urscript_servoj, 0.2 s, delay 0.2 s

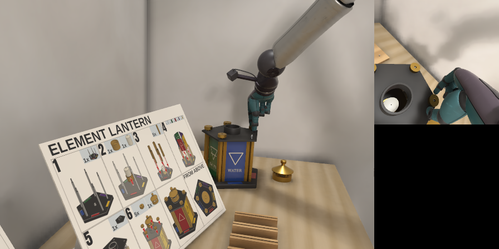R joints 10 25 -20 110 -45 29 89, 451 -284 964, 0 0 -100, 20 -98 0, 19, tips 15 21 124, 16 65 125, 7 43 70, -10 41 63, -21 41 56. Torso joints 684. Base. Camera 432 821 1255, 20 -94 -26, -98 -21 3
servoj([0.1812, 0.4446, -0.3409, 1.9270, -0.7903, 0.5012, 1.5602])
rq_move(205)
set_thumb([0.015, 0.021, 0.124])
set_index([0.016, 0.065, 0.125])
set_middle([0.007, 0.043, 0.070])
set_ring([-0.010, 0.041, 0.063])
set_little([-0.021, 0.041, 0.056])
set_torso([0.684])
set_base([0.000, 0.000, 0.0000])

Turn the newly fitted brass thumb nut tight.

servoj([0.1752, 0.4451, -0.3421, 1.9290, -0.7922, 0.5024, 1.5668])
rq_move(209)
set_thumb([0.015, 0.025, 0.124])
set_index([0.015, 0.069, 0.125])
set_middle([0.007, 0.043, 0.073])
set_ring([-0.010, 0.041, 0.065])
set_little([-0.021, 0.039, 0.059])
set_base([0.000, 0.000, 0.0001])
